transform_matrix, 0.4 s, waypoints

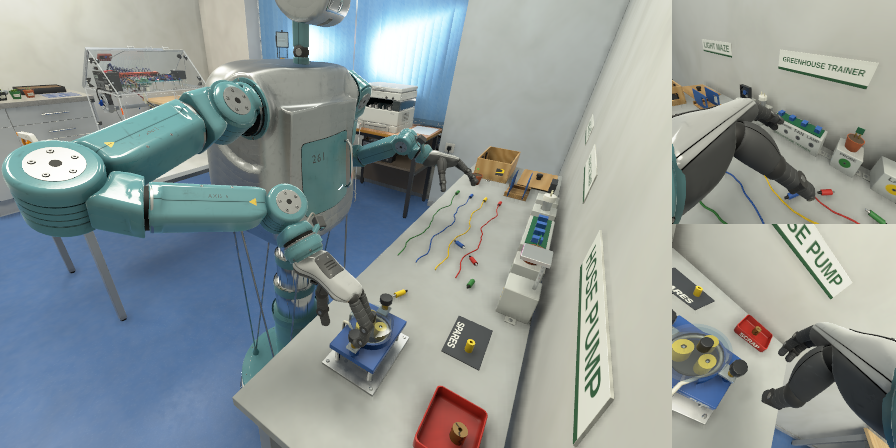R 387 -328 160, 15 -7 -99, 98 -12 16, 59, tips 15 10 124, 24 84 125, 7 84 125. L 396 342 202, 66 -40 -63, -59 -80 -11, 96, tips 15 12 123, 21 -106 124, 4 -106 125. Base. Camera 572 -658 575, -46 74 -49, 83 55 4
right matrix: 0.126 0.981 0.149 0.387 0.991 -0.117 -0.070 -0.328 -0.051 0.156 -0.986 0.160; gripper: 0.059; thumb: 0.015 0.010 0.124; index: 0.024 0.084 0.125; middle: 0.007 0.084 0.125
left matrix: 0.458 -0.590 0.665 0.396 -0.445 -0.799 -0.404 0.342 0.770 -0.111 -0.629 0.202; gripper: 0.096; thumb: 0.015 0.012 0.123; index: 0.021 -0.106 0.124; middle: 0.004 -0.106 0.125
base: 0.000 0.000 0.000

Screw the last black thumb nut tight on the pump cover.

right matrix: -0.366 0.877 0.312 0.381 0.896 0.423 -0.136 -0.376 -0.251 0.230 -0.940 0.175; gripper: 0.060; thumb: 0.015 0.009 0.124
left matrix: 0.459 -0.590 0.664 0.396 -0.445 -0.800 -0.403 0.343 0.769 -0.110 -0.629 0.202
